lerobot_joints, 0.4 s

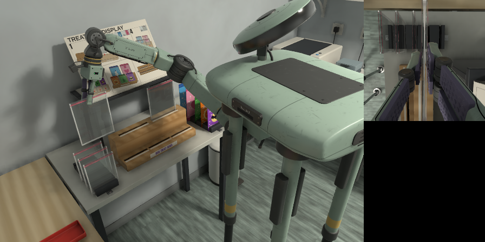R joints -15 117 -72 61 -67 98 -16, 572 504 348, -6 34 -94, 98 21 1, 7. Torso joints 610. Base. Camera -517 619 862, 77 -37 -53, -46 -88 -6
{"j1.pos": -14.6, "j2.pos": 117.2, "j3.pos": -72.0, "j4.pos": 60.8, "j5.pos": -66.9, "j6.pos": 98.3, "j7.pos": -16.2, "grip.pos": 6, "t1.pos": 609.9, "forward.pos": 0.0, "left.pos": 0.0, "turn_left.pos": 0.0}

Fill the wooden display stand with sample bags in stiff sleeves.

{"j1.pos": 2.5, "j2.pos": 115.0, "j3.pos": -65.1, "j4.pos": 75.9, "j5.pos": -63.2, "j6.pos": 100.2, "j7.pos": -15.8, "grip.pos": 0, "t1.pos": 609.3, "forward.pos": 0.0, "left.pos": 0.0, "turn_left.pos": 0.0}
